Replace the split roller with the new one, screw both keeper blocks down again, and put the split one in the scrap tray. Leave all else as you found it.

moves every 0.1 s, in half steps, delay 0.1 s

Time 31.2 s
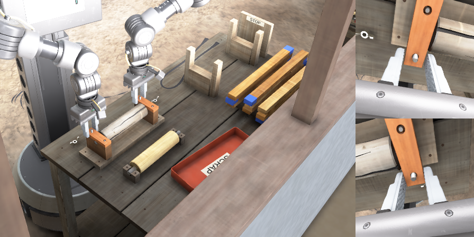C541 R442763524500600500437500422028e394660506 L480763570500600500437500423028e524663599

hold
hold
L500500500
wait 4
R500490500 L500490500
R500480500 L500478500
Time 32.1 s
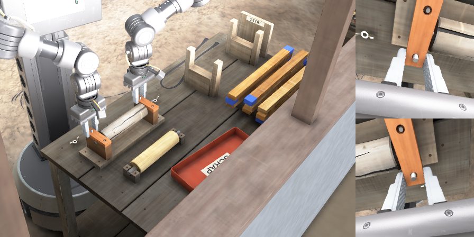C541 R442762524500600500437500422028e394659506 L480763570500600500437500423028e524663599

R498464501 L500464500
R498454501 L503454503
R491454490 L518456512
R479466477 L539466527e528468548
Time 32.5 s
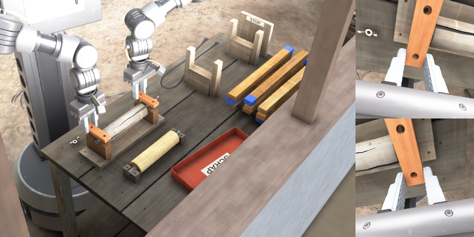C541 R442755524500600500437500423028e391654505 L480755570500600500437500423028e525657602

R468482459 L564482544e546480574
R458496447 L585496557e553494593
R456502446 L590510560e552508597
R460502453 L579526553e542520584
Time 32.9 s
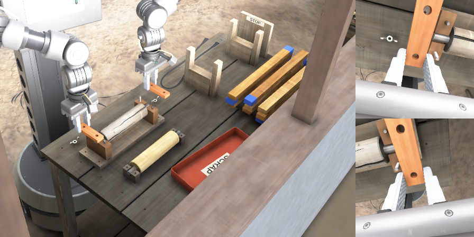C541 R435752515500600500437500423028e382652501 L494752580500600500437500423028e535655619

R475500470 L551556533e525542543
R487502485498500501500 L523588514e512564507
R496502495 L507606504e502580485
L502604499e499576482
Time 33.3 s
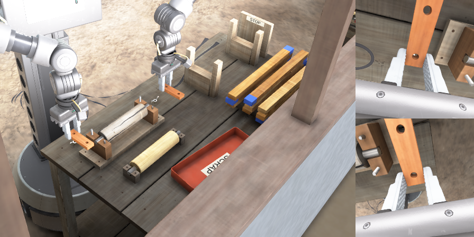C541 R430752509500600500437500422028e378651499 L503766586500600500437500423028e538667624

L500584500
L498560501
L498536501
L498520501
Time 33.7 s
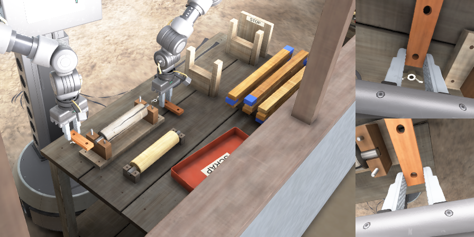C541 R431752509500600500437500422028e379651499 L503782586500600500437500423028e537677622

hold
L500502500
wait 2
L500502500500500500520
hold
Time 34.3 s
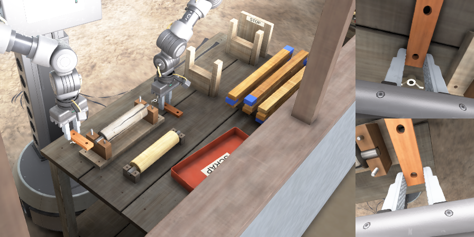C541 R430752509500600500437500422028e379651499 L503783586500600500437500423028e537678621

hold
hold
hold
hold
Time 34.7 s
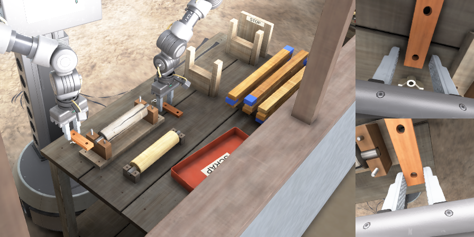C541 R431752509500600500437500422028e379651499 L503783586500600500437500423048e537678621

L498488501
L500468500
L500440500
L500412500500502500503
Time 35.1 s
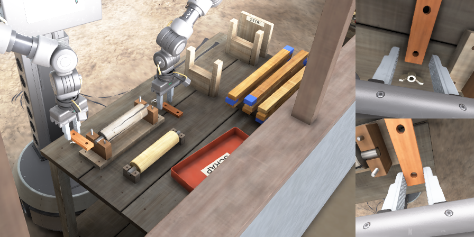C541 R431752509500600500437500422028e379651499 L503777586500600500437500423048e538674622

L499394498500500500500e502422516
L498390499e498414515
L486408485502484501529
L468438461501460502500
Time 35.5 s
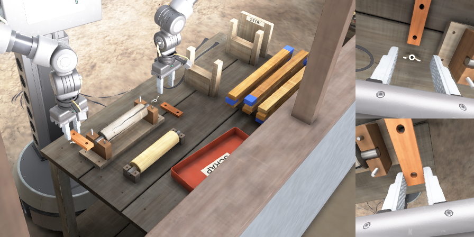C541 R431752509500600500437500422028e379651499 L502756585500600499439500420065e538658625

L449470437500436500500
L439490422500422500500
L430498414502412499500
L427500410501408502500e440504405
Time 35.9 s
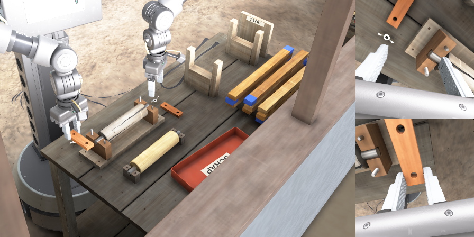C541 R431752509500600500437500422028e379651499 L491752570500600500487500401080e529657608

L425500411498408501500
L428500412498408501500
L430500414500410500500
L434504419500414500500e428508429
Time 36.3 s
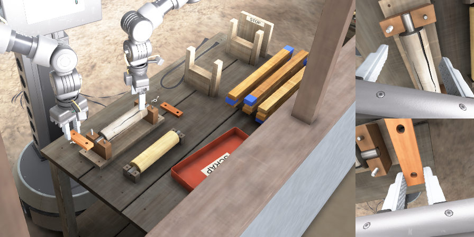C541 R431752509500600500437500422028e379651499 L476753552500600500549500413080e516659590

L444518433498430501500e434502442
L463540456498452501500
L484558480500476500500
L496566493
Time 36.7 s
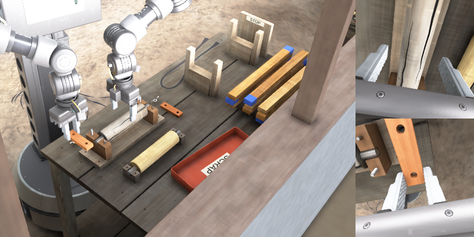C541 R430752509500600500437500422028e378651499 L468760542500600501577500437080e505663581

L502556499
L502538501
L500520500498500501460
L498508501498500501460
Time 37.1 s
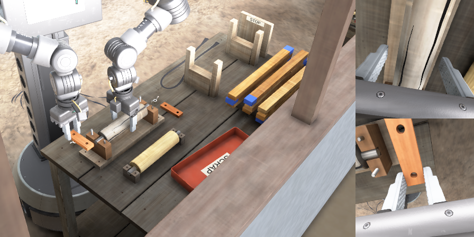C541 R431752509500600500437500422028e379651499 L468768541500600500578500437080e505670580

L501502502500500500460
hold
L500500500500500500460
L498500501500502500460
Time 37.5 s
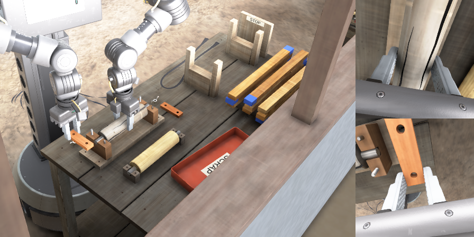C541 R431752509500600500437500422028e379651499 L468769541500600500578500437051e505670580

L498500501500502500490
L500500500500500500490
L500500500500500500490
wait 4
L500488500
L500476500
L499452498
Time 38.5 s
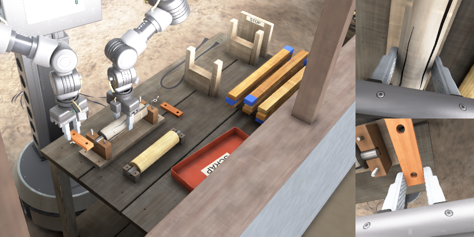C541 R431752509500600500437500422028e378651499 L468767541500600500578500437051e505669580

R498498501 L500436500e504450507
L510420497498500499500e505440511
L523426494497502497500e508446514
L555450480495504495500e516460520
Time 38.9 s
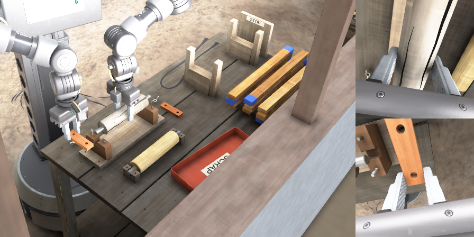C541 R430752509500600500437500422028e378651499 L470754541501600499577499437051e507659582

L585476470492504492500e523480523
L609492465489504491500e528490525
L616496461489504489500e528494525
L614496462489504489500e525500522
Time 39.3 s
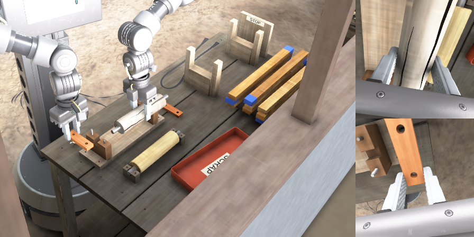C541 R431752509500600500437500422028e378651499 L490751534507600493575490434051e512656587

L610498463489506489500e519500517
L612504462489506489500
L612510462489504489500
L614512462489504489500
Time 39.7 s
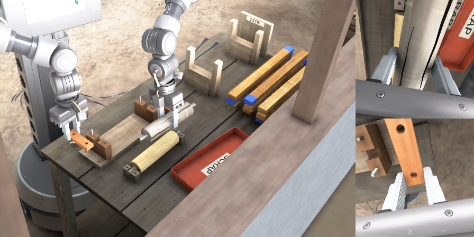C541 R430752509500600500437500422028e378651499 L513753526513598485571480433051e516658591

L612512462488506487500
L608514463490506486500
L602516465490504488500
L594524465491504490500
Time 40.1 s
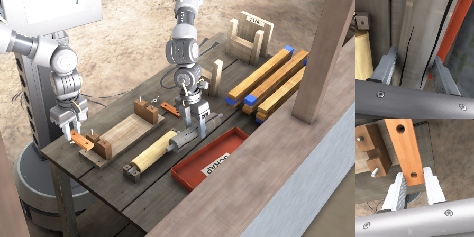C541 R431752509500600500437500422028e378651499 L535757519520595478567470432051e516665590

L585532470491504490500
L564532478493502491500
L546522485494502493500
L522508490
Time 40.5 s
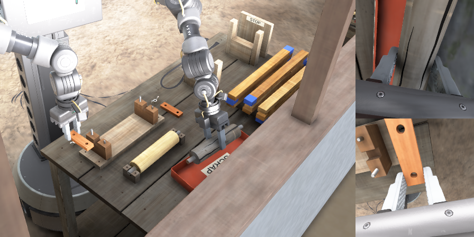C541 R431752509500600500437500422028e378651499 L550764514524593474563464432051e514674587

hold
hold
hold
hold
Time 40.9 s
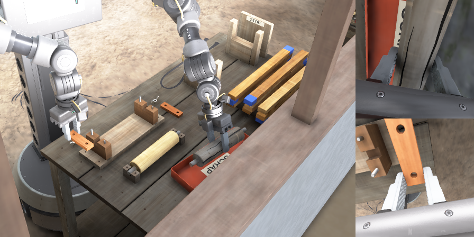C541 R431752509500600500437500422028e378651499 L551764513525593473563463432051e513676587

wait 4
L496518501
L496542501e493544498
L496560501
L501558502499498498500
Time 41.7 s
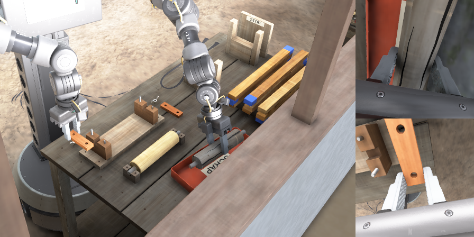C541 R431752509500600500437500422028e378651499 L550770513525593473563463432051e512683586

L498544501
L498522501
L496506501
hold
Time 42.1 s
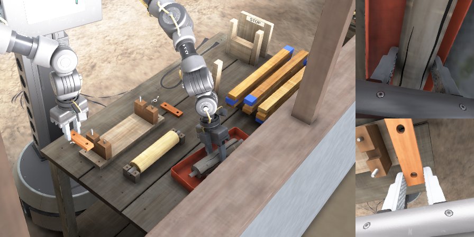C541 R431752509500600500437500422028e378651499 L551779513526593473563463432051e509689585

hold
hold
L500500500500500500510
hold
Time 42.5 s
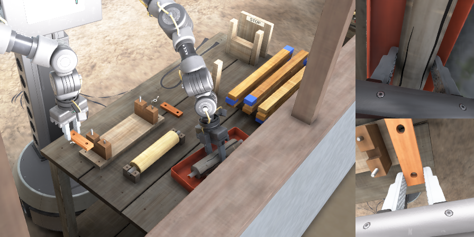C541 R431752509500600500437500422028e378651499 L550779513526593473563462432051e509689585

hold
hold
L501498502
L497490505
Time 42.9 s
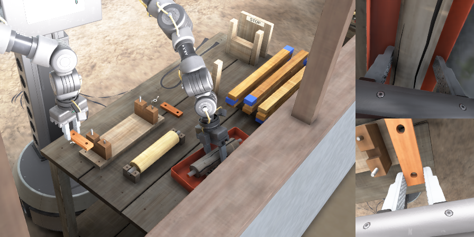C541 R430752509500600500437500422028e378651499 L550779514526593473563462432061e509689585

L493478506
L491458511
L489440513
L486426510501500502500
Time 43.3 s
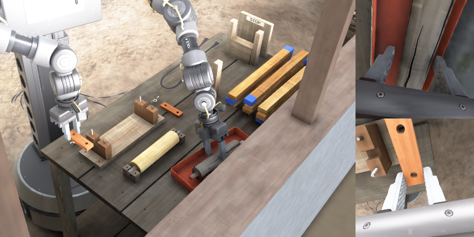C541 R431752509500600500437500422028e378651499 L549771515526593472563462432061e515681589

L479424506503500503519
L451440503507498509500
L418464504512494513500
L397482504515492517500
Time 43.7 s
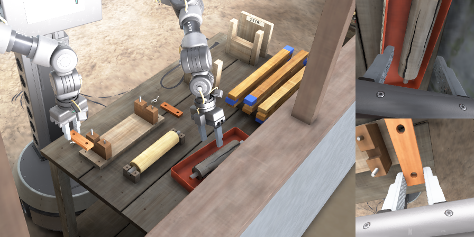C541 R431752509500600500437500422028e378651499 L539759516521595477566468432078e516672589

L389486504518492518500e464480467
L387490505518492518500e459482464
L385490505518492518500
L385488505518490518500
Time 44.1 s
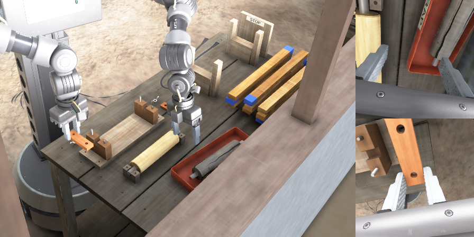C541 R430752509500600500437500422028e379651499 L517757517511599489573485434080e508668583

L390490506518492518500
L410492505514494515500e456492471
L438494503511496509500e467490478
L468496503e480490489
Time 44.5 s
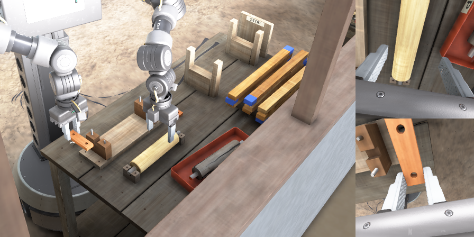C541 R430752509500600500437500422028e379651499 L498755518501600499577498436080e500667577

L490498503503498503500
hold
hold
hold
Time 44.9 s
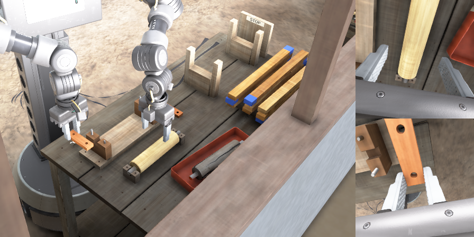C541 R431752509500600500437500422028e378651499 L497755518500600500578500437080e499666576

hold
L498518501500500500496
L500538500
L500564500
L501578498
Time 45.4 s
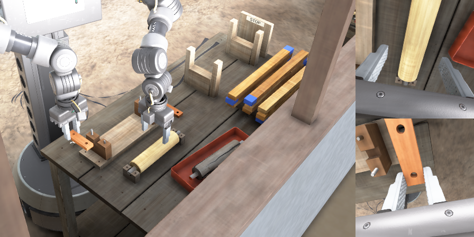C541 R430752509500600500437500422028e378651499 L497760518500600500578501437076e498671575

L499582498
L500572500
L500548500
L502528501
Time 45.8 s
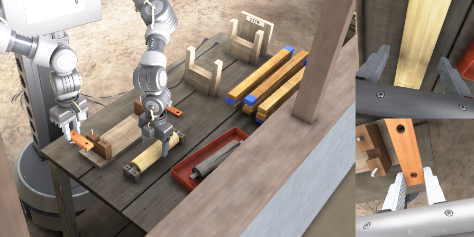C541 R430752509500600500437500422028e378651499 L497775518499600501578501437076e495682574

L500512500
L500504500
hold
L500500500499500498460
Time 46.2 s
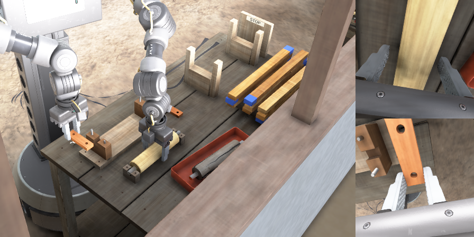C541 R430752509500600500437500422028e378651499 L497778518500600500578501437076e494683574

L500500500499500498460
L500498500500500500460
hold
L500498500500500500460
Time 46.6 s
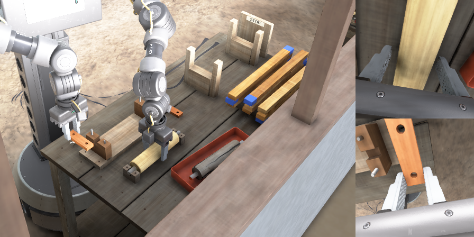C541 R430752509500600500437500422028e378651499 L497778518500600500578500437055e494683574

L498500501500500500460
L500500500500500500490
L500500500500500500490
L500500500500500500490
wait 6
L500502500
hold
hold
L500488500
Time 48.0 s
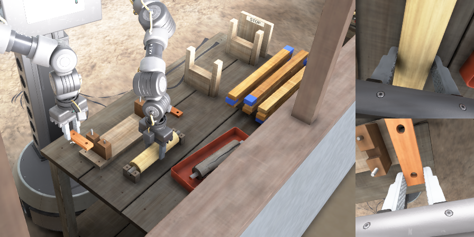C541 R430752509500600500437500422028e378651499 L497778518500600500578500437051e494683574

L500472500
L495446504
L483426513e529440515
L466406528e544426523
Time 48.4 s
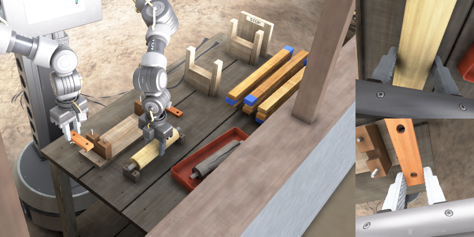C541 R431752509500600500437500422028e378651499 L496770518500600500578500437051e498677575

L451400541e541422528
L439410548e535420530
L430428555e523436523
L421454566e516448518
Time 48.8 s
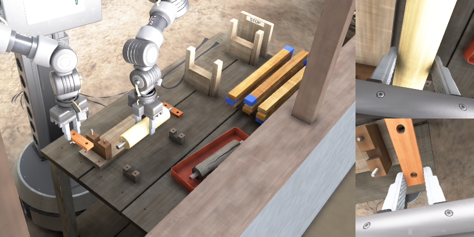C541 R431752509500600500437500422028e378651499 L484753528500600500578500437051e505662581

L414482570e505466509
L424506563e501490502
L441520550e497508497
L466530528e496518495
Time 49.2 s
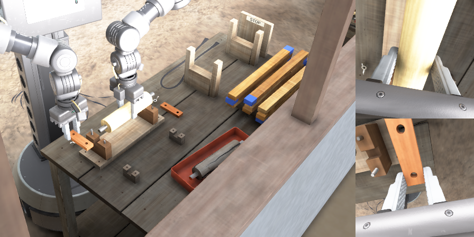C541 R430752509500600500437500422028e378651499 L469753540500600500578500437051e506659582

L486530510e496518495
L499516502
L499504502
hold
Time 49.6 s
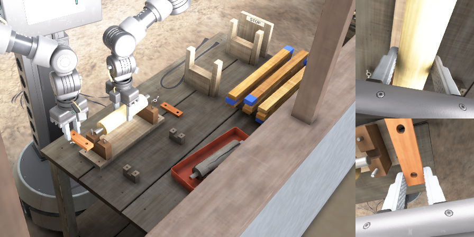C541 R431752509500600500437500422028e378651499 L468757541500600500578500437051e505662581

hold
hold
hold
L500504500
L500512500
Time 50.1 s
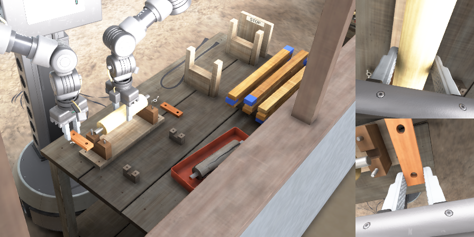C541 R431752509500600500437500422028e378651499 L468758541500600500578500437051e505662581

L500522500
L500526500
L499532502
L499532502
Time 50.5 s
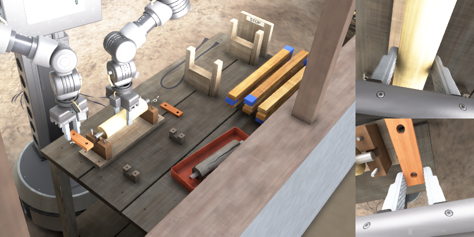C541 R431752509500600500437500422028e378651499 L468764541500600500578500437051e505667580

L499526502
L500518500
L500508500
hold
